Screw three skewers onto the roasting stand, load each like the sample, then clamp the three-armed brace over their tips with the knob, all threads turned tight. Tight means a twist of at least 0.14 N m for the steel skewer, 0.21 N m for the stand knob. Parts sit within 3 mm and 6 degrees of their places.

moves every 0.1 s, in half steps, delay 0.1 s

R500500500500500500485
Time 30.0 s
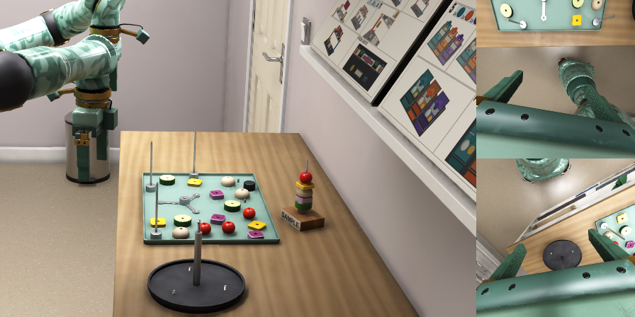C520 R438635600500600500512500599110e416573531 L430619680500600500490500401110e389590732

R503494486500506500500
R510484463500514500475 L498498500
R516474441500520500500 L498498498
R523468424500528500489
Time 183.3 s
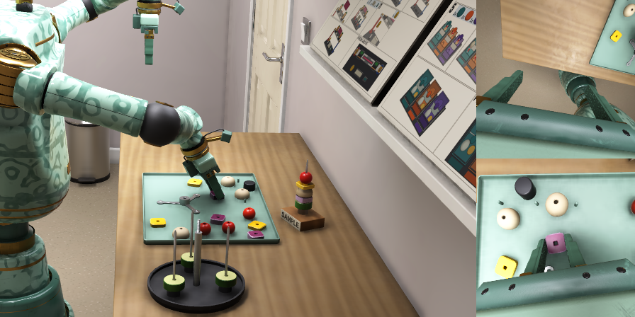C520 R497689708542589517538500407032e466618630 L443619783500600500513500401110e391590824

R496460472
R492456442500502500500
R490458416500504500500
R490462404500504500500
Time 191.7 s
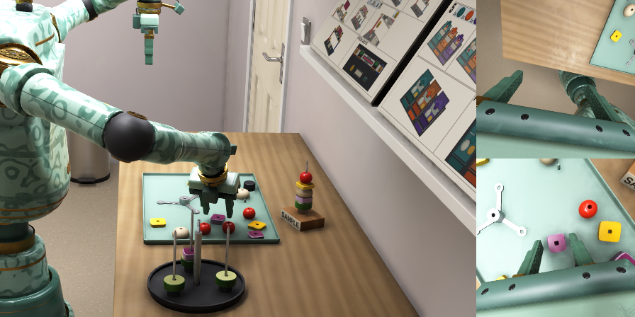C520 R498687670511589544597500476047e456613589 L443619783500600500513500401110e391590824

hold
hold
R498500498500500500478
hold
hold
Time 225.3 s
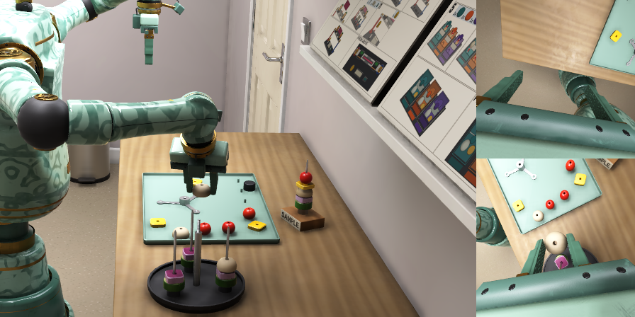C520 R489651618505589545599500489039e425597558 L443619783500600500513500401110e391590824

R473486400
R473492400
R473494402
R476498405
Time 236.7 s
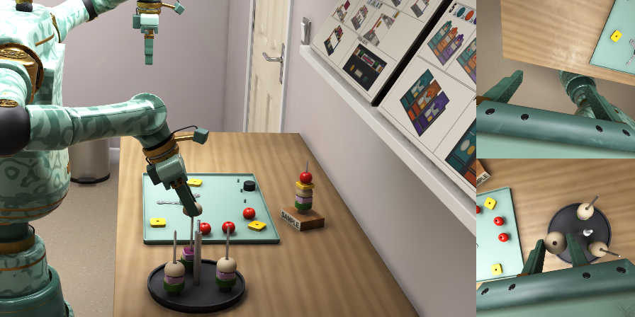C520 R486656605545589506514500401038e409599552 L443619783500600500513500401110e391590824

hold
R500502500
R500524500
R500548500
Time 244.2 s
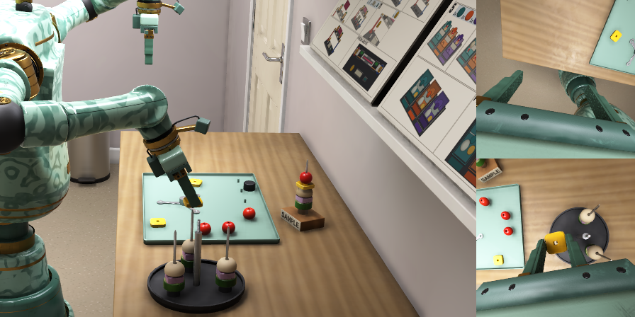C520 R486651605543589512526500403035e408598552 L443619783500600500513500401110e391590824

hold
R500500500
R500506500500500498500
R498510500
R498510500
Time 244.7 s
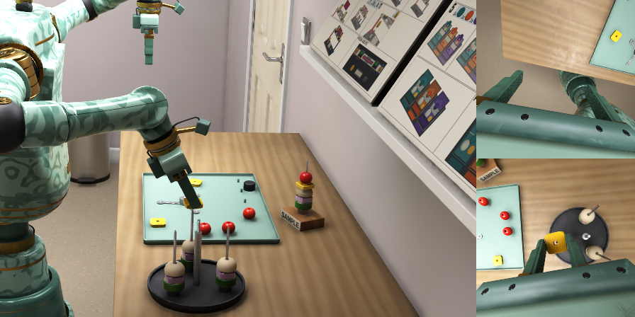C520 R486652605544589512526500403035e408598552 L443619783500600500513500401110e391590824

R498510500
R500510500
R500510500
R500510498
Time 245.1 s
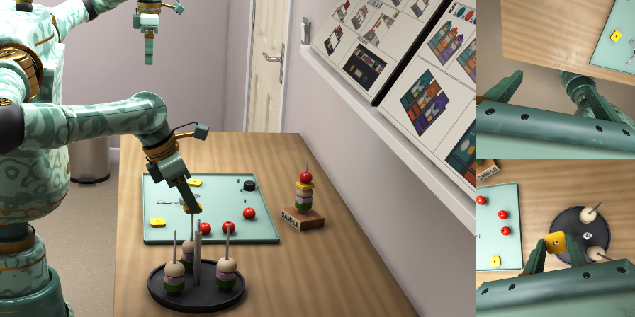C520 R486654605544589512526500403035e408598552 L443619783500600500513500401110e391590824

R498508498
R498506500
hold
hold
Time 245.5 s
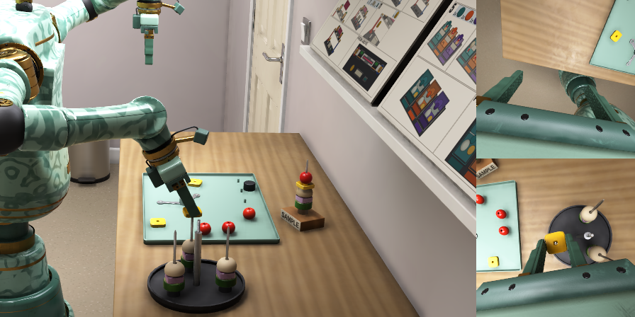C520 R486656605544589512526500403035e408599552 L443619783500600500513500401110e391590824

R500498500
R500500500
R500516500
R500534500
R500550500
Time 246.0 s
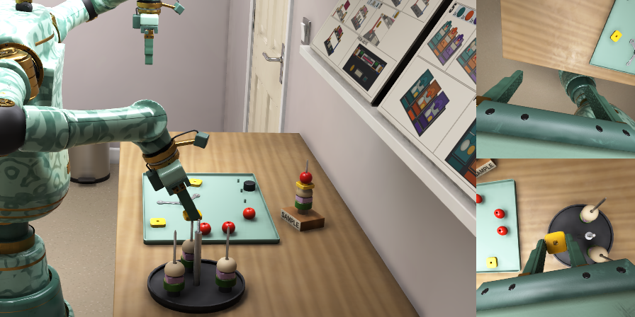C520 R486659605544589512526500403035e408599552 L443619783500600500513500401110e391590824

R500558500
R500550498
R500532498
R500516500
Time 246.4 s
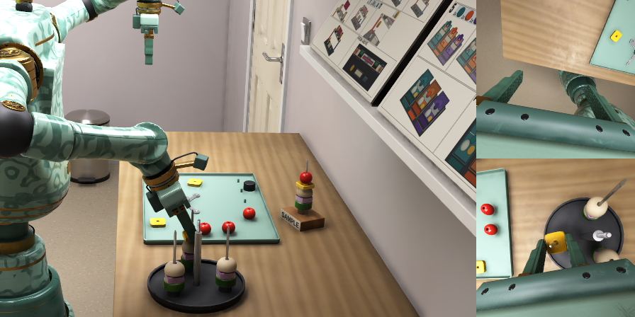C520 R486670605544589512526500403035e410600552 L443619783500600500513500401110e391590824

R500504500498500500514
R500502500498500500512
R500502500500500500500
hold
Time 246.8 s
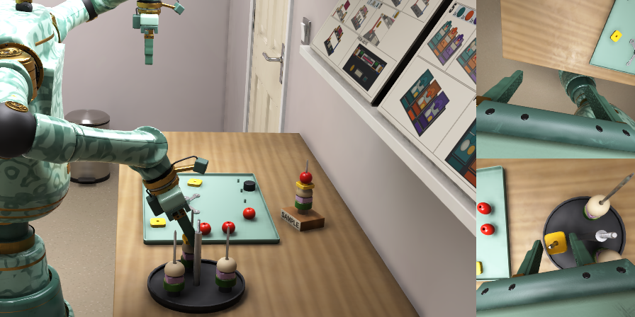C520 R486671605544589511526500403047e411600553 L443619783500600500513500401110e391590824

hold
hold
hold
R476490496
R454480497500498500500
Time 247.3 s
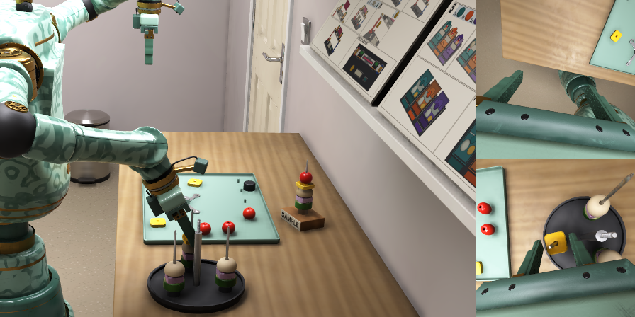C520 R486671605544589512526500403047e411600553 L443619783500600500513500401110e391590824

R452478529500488500500
R462486569500478500500
R482496595500474500500
R499504604500472500500e588488524
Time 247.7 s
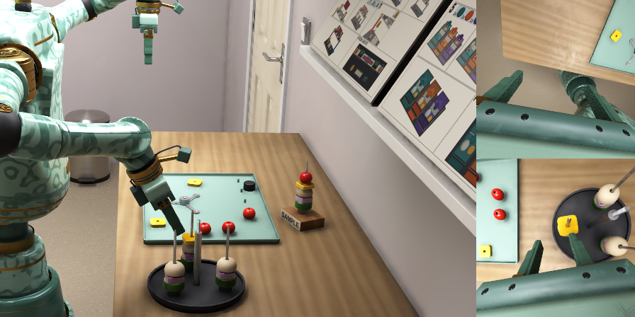C520 R477667612543589516534500406047e407600552 L443619783500600500514500401110e391590824

R505506606500472500500
R507504606500472500500
R505508606502472502500
R507506606502472500500
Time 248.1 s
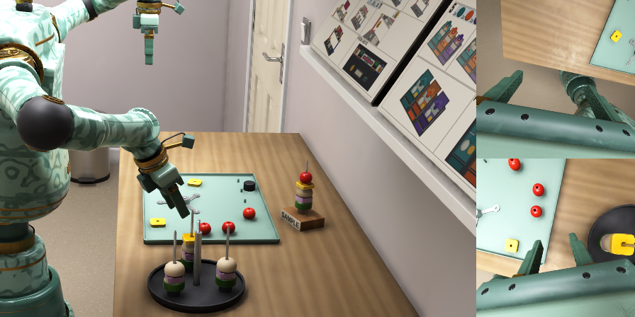C520 R477669635539589524553499416047e428598559 L443619783500600500513500401110e391590824

R505506608502472500500e589492570
R505506608500472500500e583494577
R505506608500470500500e573502577
R503506606502472500500e563504580
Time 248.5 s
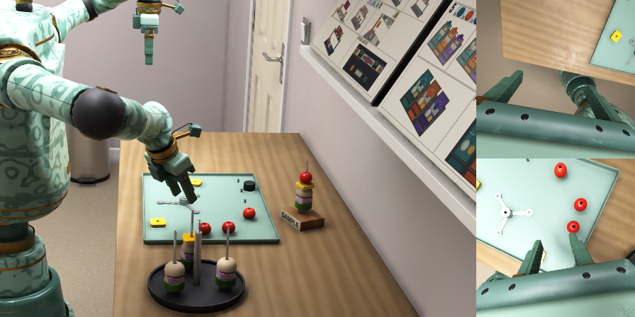C520 R479670659532589532570500429047e448597575 L443619783500600500513500401110e391590824

R505504604502472500500
R505504604502472500503
R505506606500472500500
R505504606500472500500
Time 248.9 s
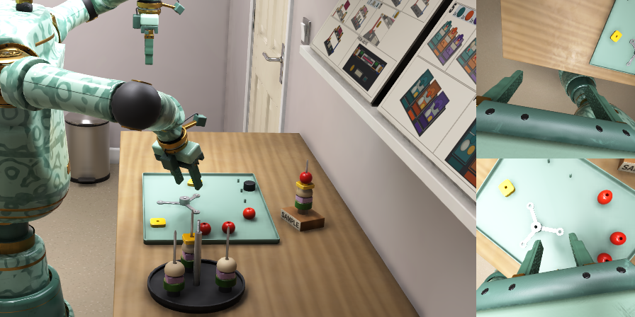C520 R480672682525589538584500446049e460598594 L443619783500600500513500401110e391590824

R505504606502472500500e528506590
R505506604502472500500e522504593
R505506602502472500500
R505508600502474500500
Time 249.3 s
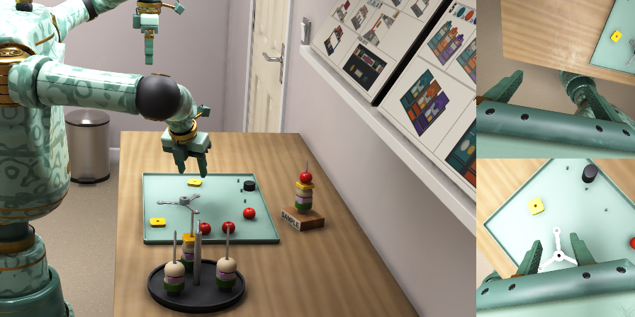C520 R481674705516589542594500465050e467599615 L443619783500600500513500401110e391590824

R504512590502476498500
R503520578502478498500
R505526550502486500500
R503530520
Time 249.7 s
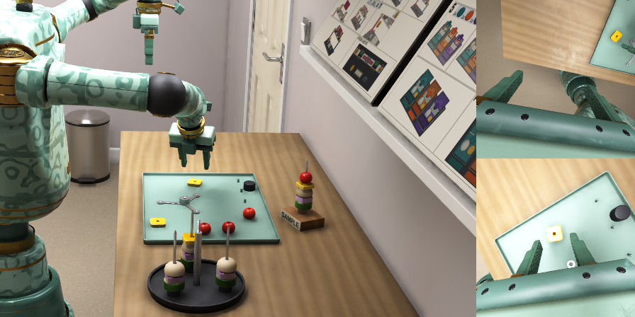C520 R482677726508589545599500484050e468604634 L443619783500600500513500401110e391590824

R502520504
R502506500500500498500
hold
hold
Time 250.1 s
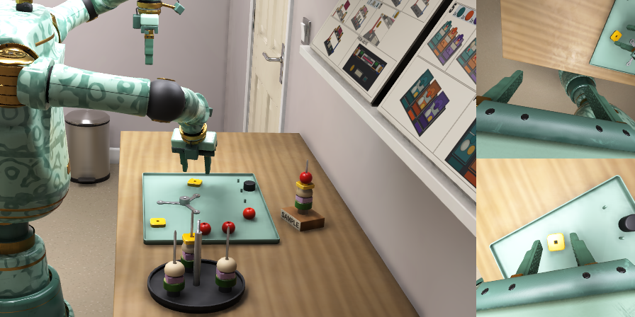C520 R482681728506589545599500486050e467607637 L443619783500600500513500401110e391590824

R498514498500508500500
R496528498500512500500
R494536500500508500500
R498534500
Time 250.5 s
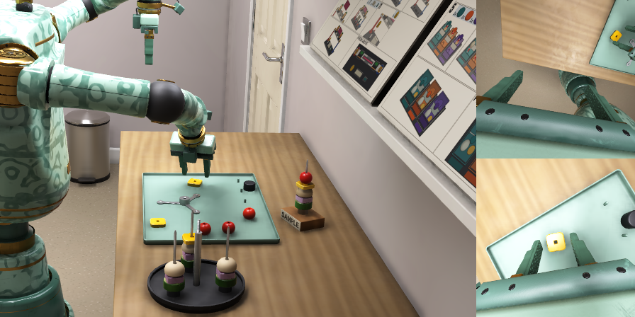C520 R482685728509589544598500482050e467609638 L443619783500600500513500401110e391590824

R500520500
hold
hold
R498498498500500500478
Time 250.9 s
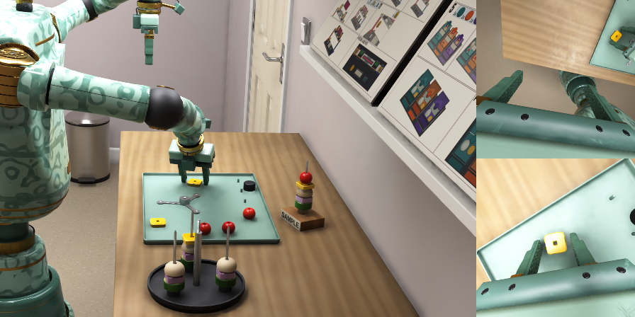C520 R482689729509589544598500480050e466612638 L443619783500600500513500401110e391590824

hold
hold
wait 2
R500500500502500500490
hold
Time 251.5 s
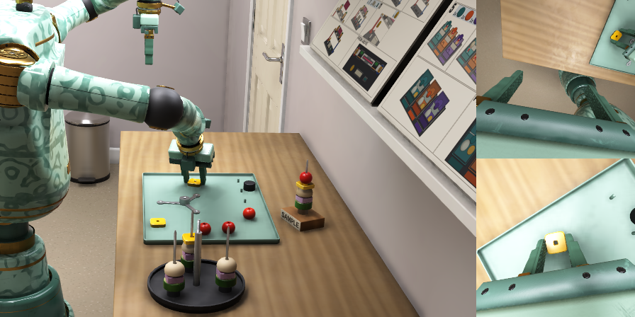C520 R481689728509589544598500480035e467612638 L443619783500600500513500401110e391590824

hold
R501478486
R504460468500498500500
R508458439498494500500
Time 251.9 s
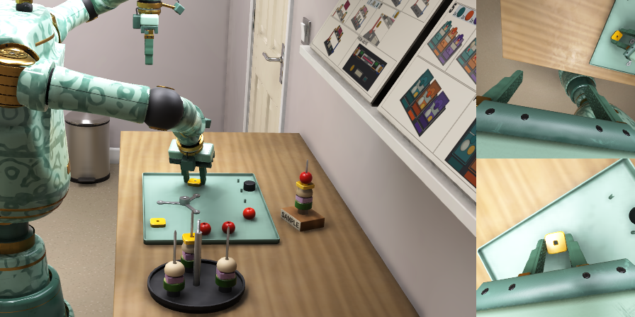C520 R482688727509589545598500480035e467611636 L443619783500600500513500401110e391590824

R514464413498490500500
R515468401500490502500
R515472397500490502500
R515472397500490500500e484472409
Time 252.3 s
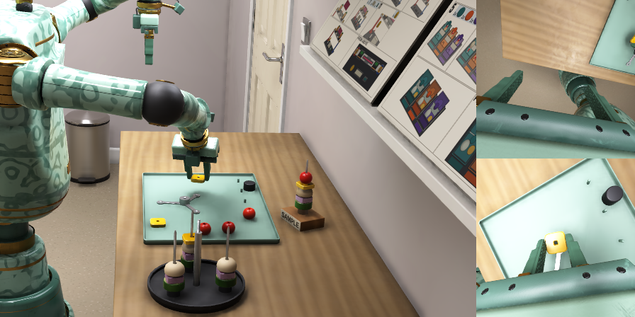C520 R485679710507589545599500486035e468604619 L443619783500600500513500401110e391590824

R515472397500490500500
R515474397498488502500
R515474395498488502500
R515472397500490500500
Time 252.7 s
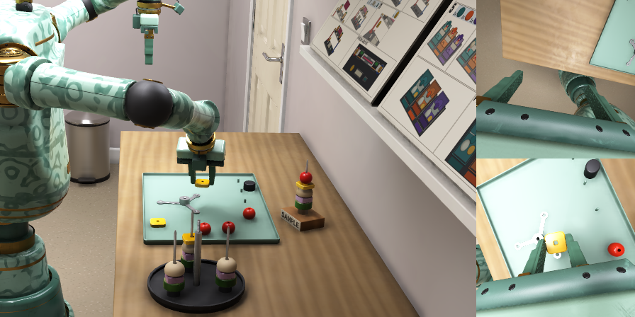C520 R488673687503589546600500493035e463599599 L443619783500600500513500401110e391590824

R515472397500490500500
R515472397498490502500
R515474397498490502500
R515472395500490500500
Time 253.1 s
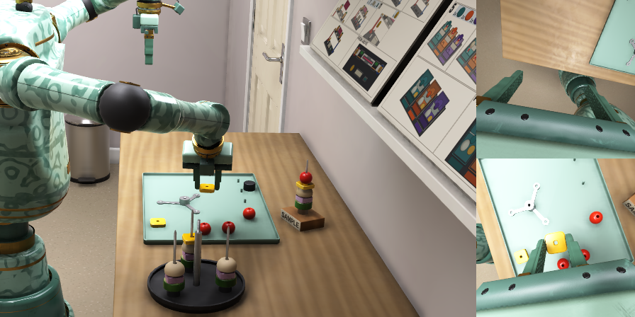C520 R492667662499589545600500502035e451596579 L443619783500600500513500401110e391590824

R515472397500490500500
R515472397500490500500e463488462
R517472397500490500500e468484470
R517472397498490500500
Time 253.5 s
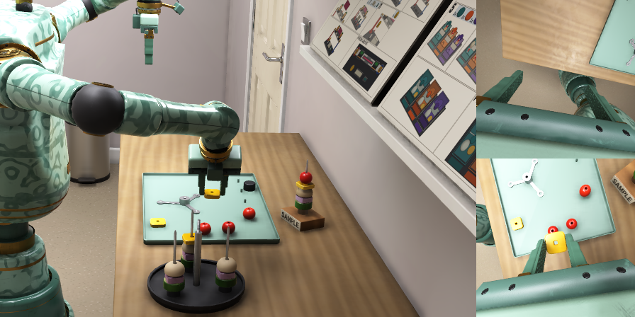C520 R495661642497589546600500508035e444594571 L443619783500600500513500401110e391591824

R515472397498490500500
R513474397498490500500
R515474397500490500500
R517472395500490502500
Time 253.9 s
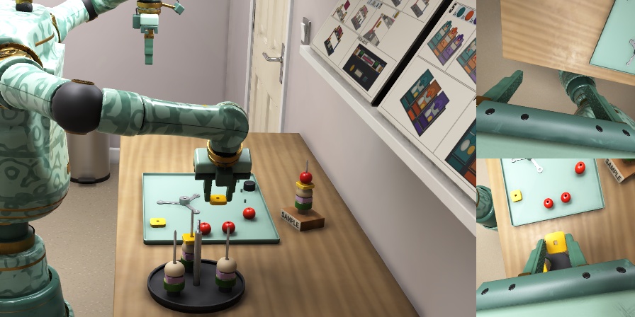C520 R498655619493589545599500515035e437592566 L443619783500600500513500401110e391590824

R517472397498490500500
R516478403498490500500
R512484411498492500500
R510498435498494500500
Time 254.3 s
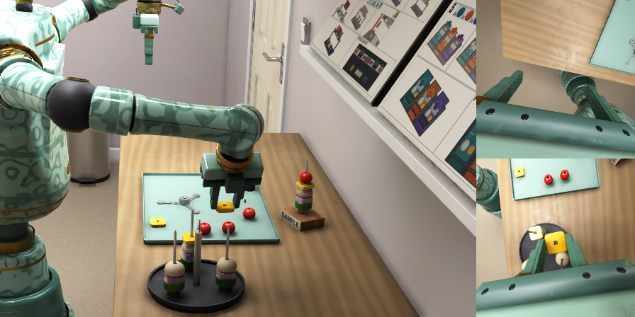C520 R502650597490589545597500522035e436591565 L443619783500600500513500401110e391590824

R505510462
R503510484500498500500
hold
R500500500
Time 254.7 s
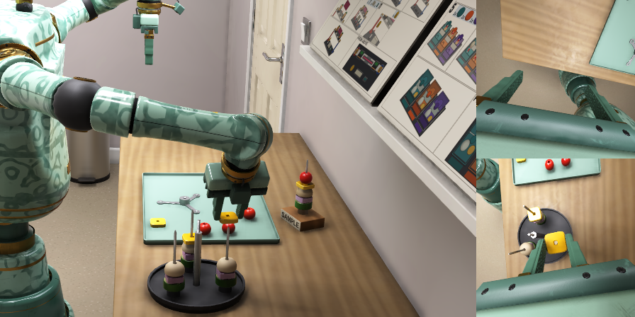C520 R503651587488589544597500525035e438591567 L443619783500600500513500401110e391590824

hold
hold
R500504498
R500508496
R500510496498500498500
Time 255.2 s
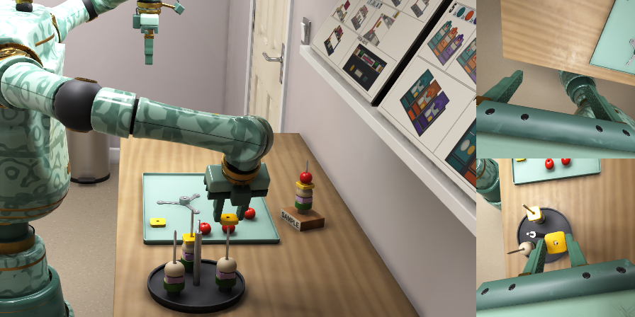C520 R504652587488589544597500526035e439592567 L443619783500600500513500401110e391590824

R502510496
R502510496
R500510498
R500510500
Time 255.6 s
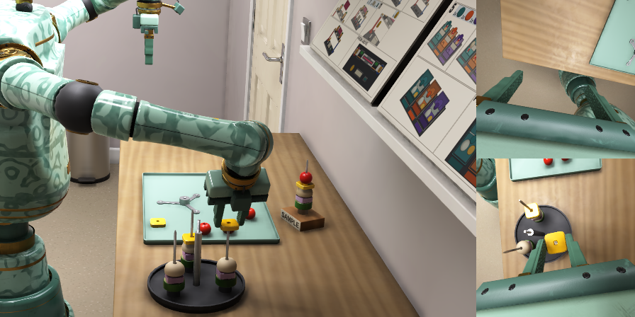C520 R504654586489589543597500526035e439592567 L443619783500600500513500401110e391590824

R500510500
R498510500
R498508500
hold
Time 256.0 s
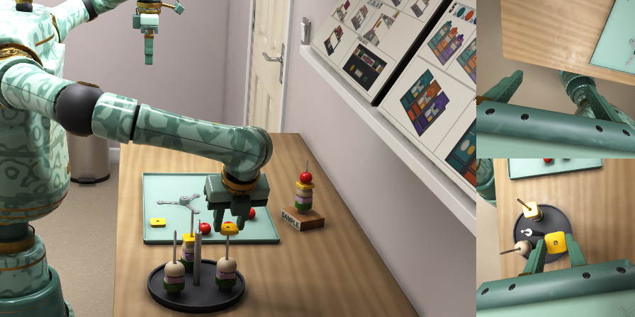C520 R504657586489589543597500526035e439594567 L443619783500600500513500401110e391590824

hold
R500516500
R500536500
R500552500
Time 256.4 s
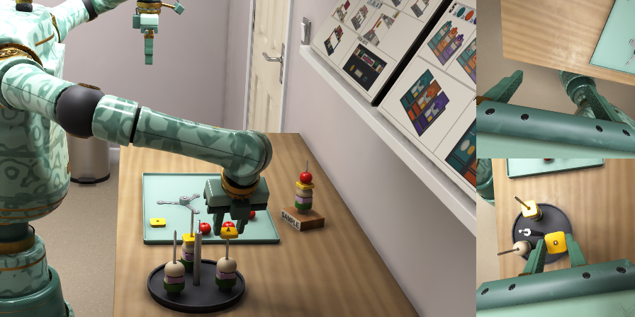C520 R504661586489589543597500526035e440595568 L443619783500600500513500401110e391590824

R500558500
R500548500500500500500e513518509
R500532500e507508508
R500516500
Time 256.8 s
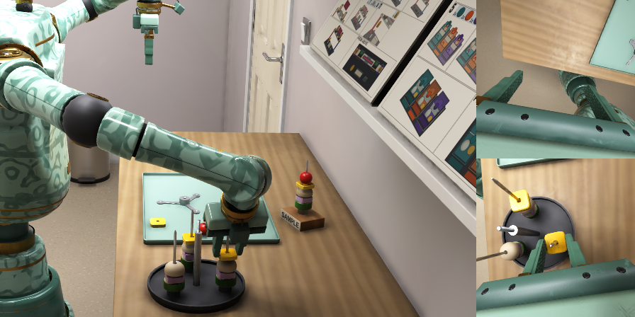C520 R504670586488589543597500526035e442599569 L443619783500600500513500401110e391590824

R498506498500500500514
R498506498500500500512
hold
hold
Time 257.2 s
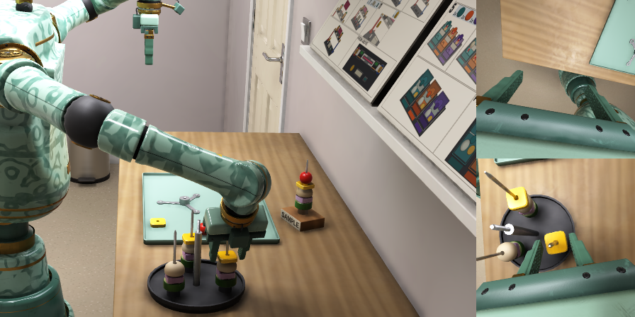C520 R504672586488589544597500526047e442600570 L443619783500600500513500401110e391590824

hold
hold
R500498500
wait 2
R500474500
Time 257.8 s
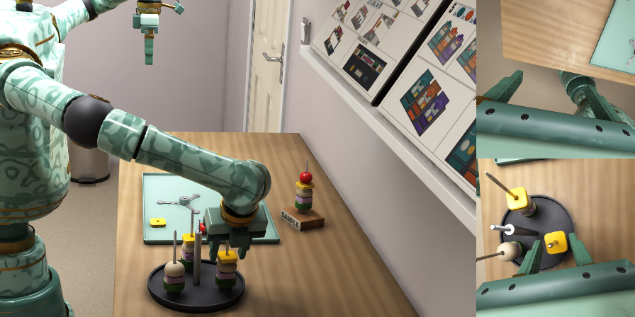C520 R504672586488589544597500526047e442600569 L443619783500600500513500401110e391590824

R498446502500498500500
R489426517500492500500
R478420536500482500500
R464436561500470500500
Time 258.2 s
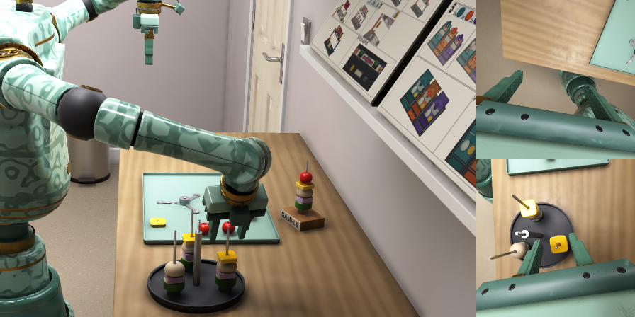C520 R502657590486589543595500532047e439593567 L443619783500600500513500401110e391590824

R455462579500460502500
R452478587500456502500
R450488592500454502500
R448500590500452502500e521484519
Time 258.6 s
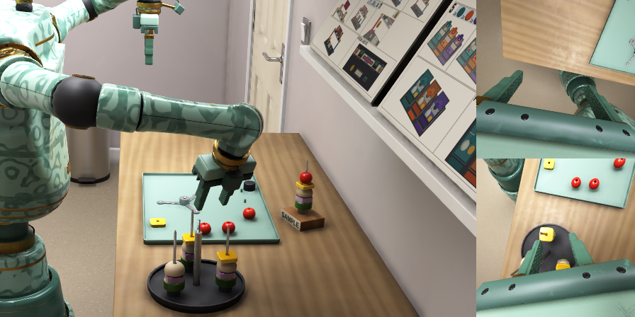C520 R493652606475590537582500557047e438590567 L443619783499600500513500401110e391590824

R448510588500452500500
R450522586502454500500
R452532585502454502503
R455538583500454502500
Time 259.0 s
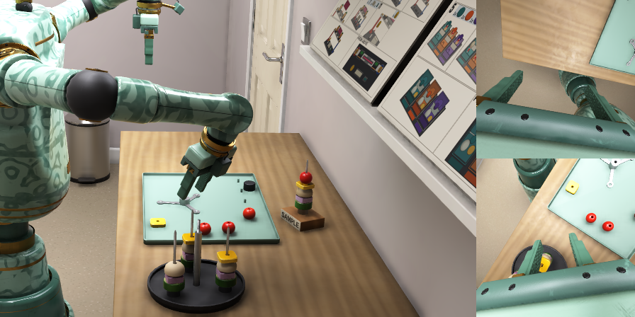C520 R482655625463589525557500582047e443588571 L443619783500600500513500401110e391590824

R455544581500454500500
R453546579502456500500
R455546579502456500500
R457546577500456500500
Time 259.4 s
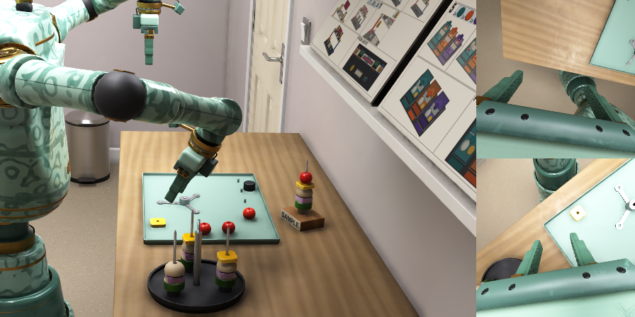C520 R472665643456589511525500597050e453591582 L443619783500600500513500401110e391590824

R459546575500458500500
R464546565500464500500
R470546554502470500500
R482544531502482500500
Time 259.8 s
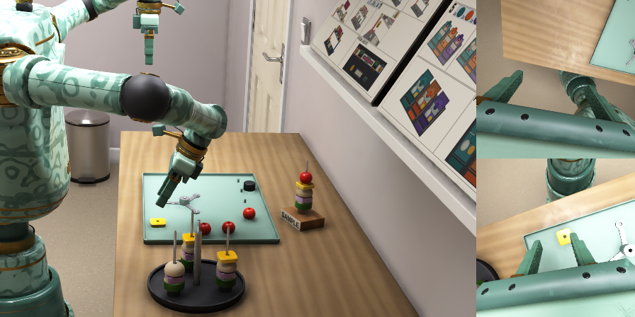C520 R464675659454589497494501600050e462596598 L443619783500600500513500401110e391590824

R493538513500492500500
R498520504
hold
hold
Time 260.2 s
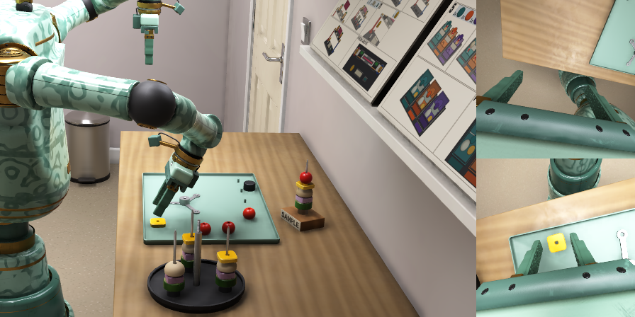C520 R462682662455589494488501599050e465600605 L443619783500600500513500401110e391590824

hold
R500516496502496500500
R502532494502492500500
R502534496
R500528500500498500500
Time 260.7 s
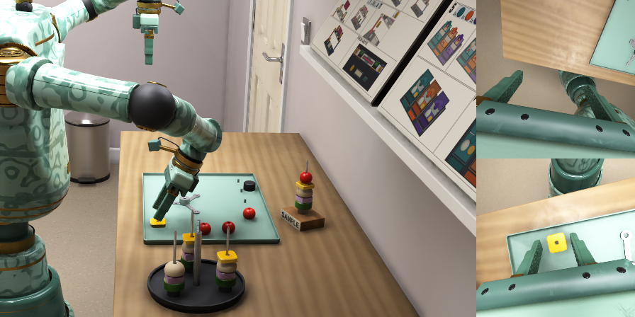C520 R462685661455589493485500599050e465602605 L443619783500600500513500401110e391590824

R498516500
R498506500502500498500
R500500500
hold
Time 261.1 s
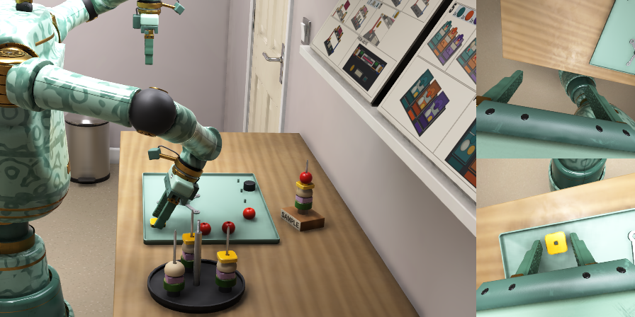C520 R462689661455589493484499599050e465605606 L443619783500600500513500401110e391590824

R500498500500500500478
hold
hold
hold
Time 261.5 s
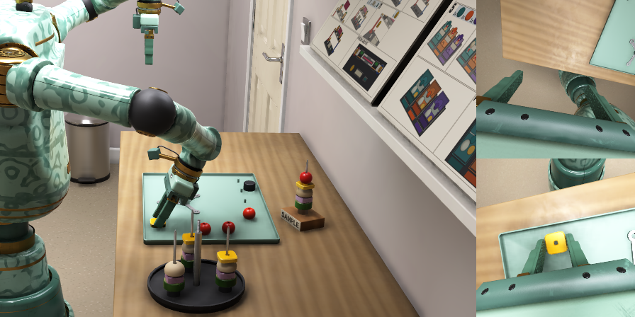C520 R462689661455589494484499599035e465605606 L443619783500600500513500401110e391590824

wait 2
R501478488498504500490
R502458474498512500500e492466468
R507454451500526500500
R511456429500536500500
